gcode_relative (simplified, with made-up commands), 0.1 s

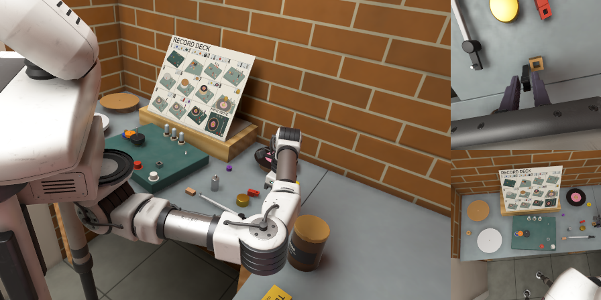R 712 119 64, 0 0 -100, 73 68 0, 21. Base. Camera 340 -595 719, 23 82 -52, 97 -22 8

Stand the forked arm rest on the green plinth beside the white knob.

G91 G1 X0.0 Y0.0 Z0.0 A0.0 B0.0 C0.0 S0.0
